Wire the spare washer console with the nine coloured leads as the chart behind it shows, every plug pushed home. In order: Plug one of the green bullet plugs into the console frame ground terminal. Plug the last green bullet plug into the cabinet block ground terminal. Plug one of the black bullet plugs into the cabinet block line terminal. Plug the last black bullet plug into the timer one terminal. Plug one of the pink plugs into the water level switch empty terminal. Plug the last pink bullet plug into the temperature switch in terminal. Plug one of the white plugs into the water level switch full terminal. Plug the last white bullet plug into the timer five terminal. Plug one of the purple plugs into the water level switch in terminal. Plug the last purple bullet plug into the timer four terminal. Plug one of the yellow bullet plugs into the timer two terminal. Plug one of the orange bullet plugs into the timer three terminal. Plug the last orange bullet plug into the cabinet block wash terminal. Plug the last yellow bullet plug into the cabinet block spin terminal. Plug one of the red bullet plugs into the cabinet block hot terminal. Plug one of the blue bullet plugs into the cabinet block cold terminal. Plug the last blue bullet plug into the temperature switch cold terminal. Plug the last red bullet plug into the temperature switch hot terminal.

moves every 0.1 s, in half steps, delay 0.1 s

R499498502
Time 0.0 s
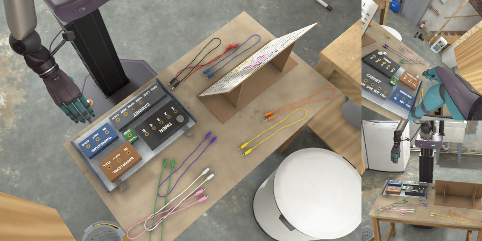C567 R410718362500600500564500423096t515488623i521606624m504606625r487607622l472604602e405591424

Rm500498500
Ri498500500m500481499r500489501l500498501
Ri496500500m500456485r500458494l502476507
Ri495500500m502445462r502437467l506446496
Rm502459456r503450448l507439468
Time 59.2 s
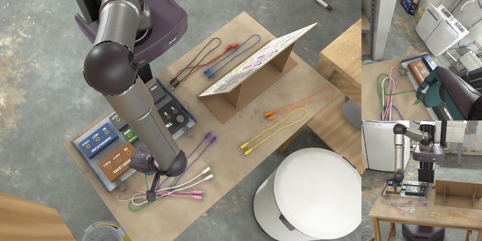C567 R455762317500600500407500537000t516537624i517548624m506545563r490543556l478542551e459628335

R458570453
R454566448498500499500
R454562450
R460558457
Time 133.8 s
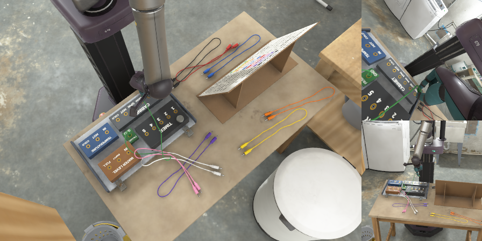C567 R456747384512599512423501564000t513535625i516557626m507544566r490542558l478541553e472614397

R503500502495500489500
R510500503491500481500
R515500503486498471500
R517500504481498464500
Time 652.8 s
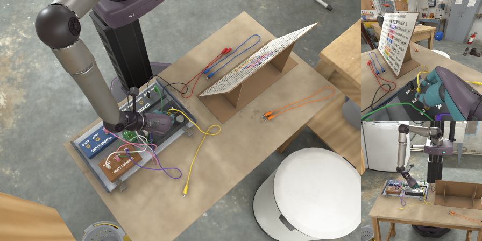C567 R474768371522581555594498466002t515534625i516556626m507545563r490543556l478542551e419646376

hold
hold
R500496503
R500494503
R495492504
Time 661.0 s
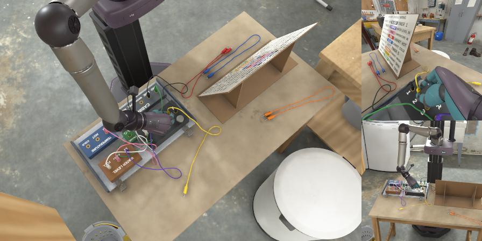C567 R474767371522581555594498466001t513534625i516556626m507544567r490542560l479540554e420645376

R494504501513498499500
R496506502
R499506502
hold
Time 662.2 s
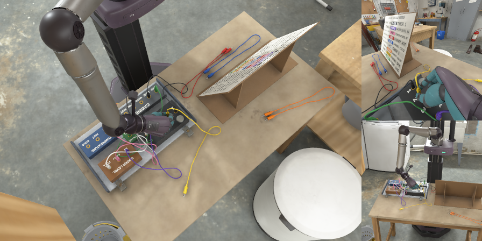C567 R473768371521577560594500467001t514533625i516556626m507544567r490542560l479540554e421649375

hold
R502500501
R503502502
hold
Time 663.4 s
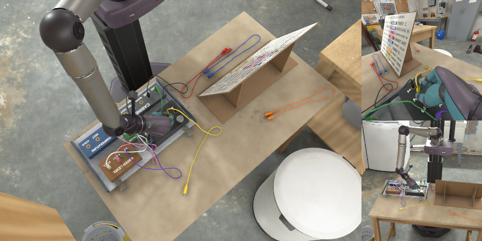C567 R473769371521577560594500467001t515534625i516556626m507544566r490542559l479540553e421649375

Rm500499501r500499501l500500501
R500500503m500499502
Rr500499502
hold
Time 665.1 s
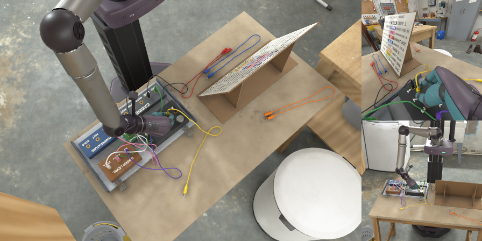C567 R473769371521577560594500467001t515534625i516556626m507545565r490542558l478541552e421649375

Rm500499502
Rt500507498r500499502l501499502
hold
hold
hold
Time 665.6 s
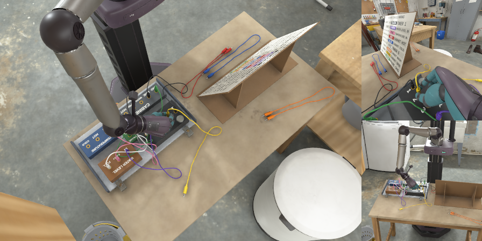C567 R473769371521577560594500467001t515534625i516556626m507544567r490541560l479540554e421649375

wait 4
Rt501508498i501491497m500500501
R500498503
Rt501509498m499500500r500500499l500500499
Rm500500499
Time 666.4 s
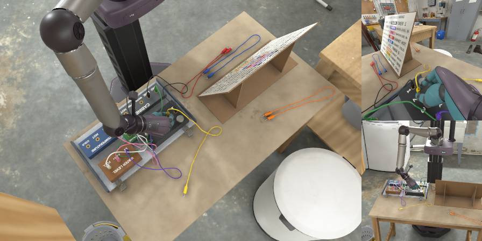C567 R473769371521577560594500467001t515533625i516555626m507544568r490541560l479540555e421649375

hold
hold
Rt501511497i502490497r500501499
Ri502489497m500501498r500501498l500501499
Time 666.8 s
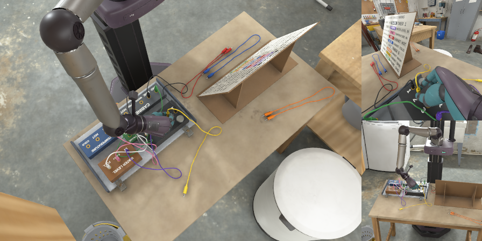C567 R473768371521577560594500467001t515534625i516555626m507544567r490541559l479540554e421649375

hold
Ri501489496m500501498l500501499
Rr500501499l500500499
hold
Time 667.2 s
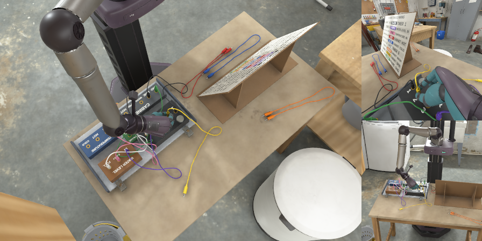C567 R474768371521577560594500467001t515534625i516555626m507545565r490542558l478541553e421649375

hold
hold
R500502503
hold
R500504503
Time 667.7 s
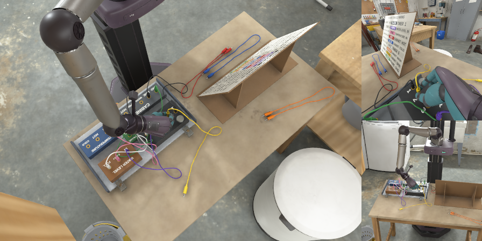C567 R474769371521577560594500467002t515534625i516555626m507545564r490543557l478541552e421649375

Rt501513496i502487496m500500499r500500499
Rt501514495i502486495l501501499
Rt501516495i503484494m500500499
Rt501517494i503482493
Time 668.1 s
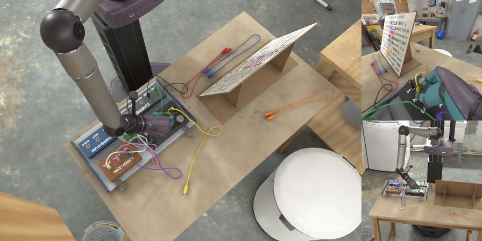C567 R474769371521577560594500467001t515534625i516555626m507545564r490543557l478542551e421649375

Rt501519493i503481492
Rt502520493i504480492m500500499
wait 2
R499502502
hold
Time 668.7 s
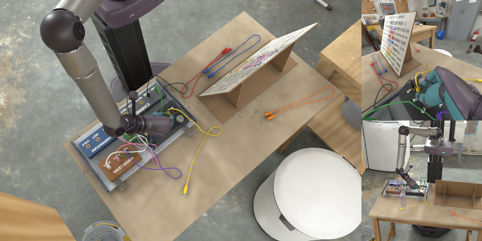C567 R474769371521577560594500467001t515534625i516555626m507545563r490543556l479542551e421649375

R499504502
hold
hold
hold
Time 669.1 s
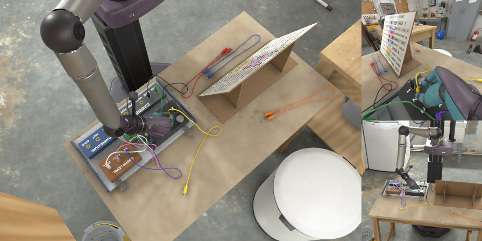C567 R474769371521577560594500467001t515534625i516555626m507545563r490543556l479542551e421650375

hold
R498502503
R497502505
hold
hold
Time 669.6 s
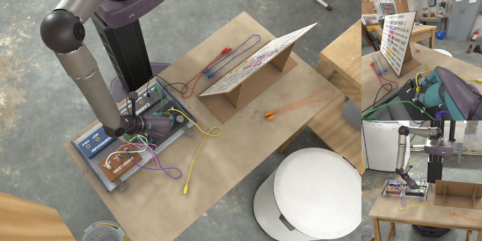C567 R473769371521577560594500467001t515534625i516555626m507545563r490543556l479542551e421650375

Rt501520493
R498502503
hold
hold
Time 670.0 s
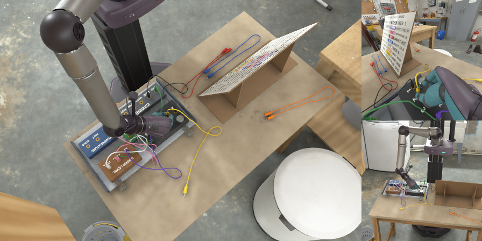C567 R473769371521577560594500467001t515534625i516555626m507545563r490543556l479542551e421650375

R502502501
R504502501
hold
hold
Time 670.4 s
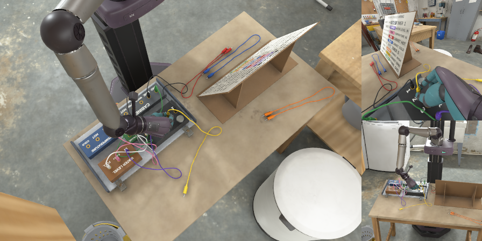C567 R474769371521577560594500467001t515534625i516555626m507545563r490543556l479542551e421650375

hold
R499502504
hold
R498502503
R498502503
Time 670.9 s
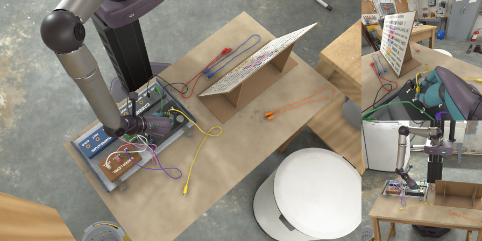C567 R474769371521577560594500467001t515534625i516555626m507545563r490543556l479542551e421650375

hold
hold
R501502506
R500502507
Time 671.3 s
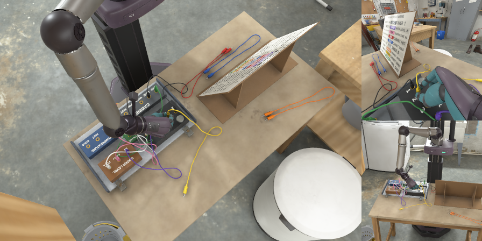C567 R474769371521577560594500467001t515534625i516555626m507545563r490543556l479542551e421650375

R501502508
R500502507
R500502507
hold
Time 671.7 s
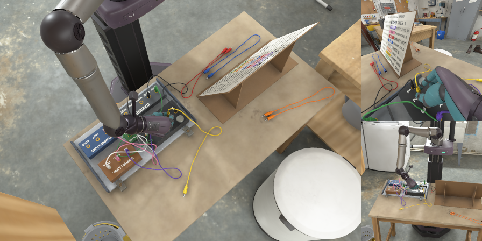C567 R474769371521577560594500467001t515534625i516555626m507545563r490543556l479542551e421650375

hold
hold
R500502503
hold
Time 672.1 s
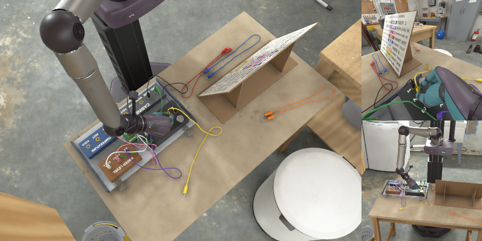C567 R474769371521577560594500467001t514534625i516555626m507545563r490543556l479542551e421650375

R500504503
hold
hold
hold
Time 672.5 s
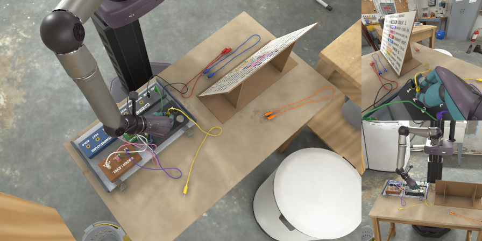C567 R474770371521577560594500467001t514534625i516555626m507545563r490543556l479542551e421650375

hold
R500504503
hold
R500506503
hold
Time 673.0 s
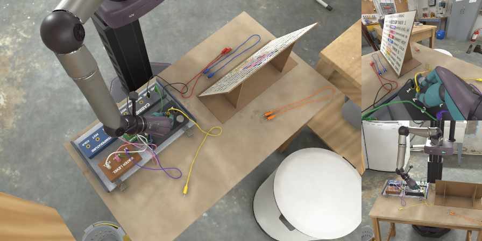C567 R474770371521577560594500467001t515534625i516555626m507545563r490543556l479542551e421650374

hold
R499506504
hold
hold
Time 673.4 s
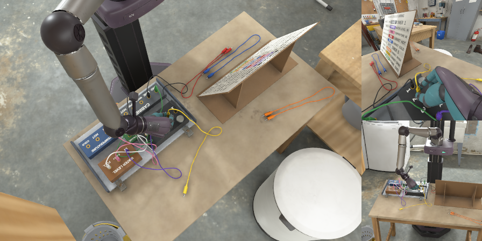C567 R474770371521577560594500467001t515534625i516555626m507545563r490543556l479542551e421650374

R498504503
hold
Rt500519493
R498504503
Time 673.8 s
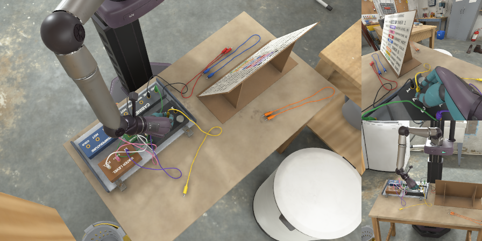C567 R474770371521577560594500467001t515534625i516555626m507545563r490543556l479542551e421650374

hold
R498504503
hold
hold
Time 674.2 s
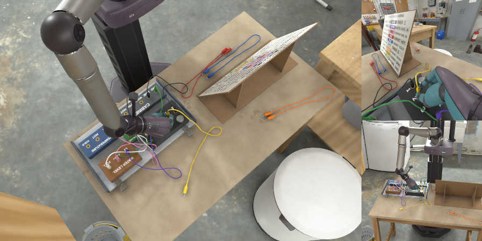C567 R473770371521577560594500467001t515534625i516555626m507545563r490543556l479542551e421651374

R498506503t502526490i505472487
R498510503t502528489i505471485
R498512503
R498514503t502528488i505471485
R498514503
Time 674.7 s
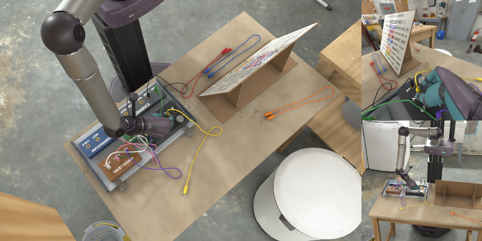C567 R473770371522577560594500467000t515534625i517554626m507545563r490543556l479542551e421651374

R497516505
R498516506
hold
hold
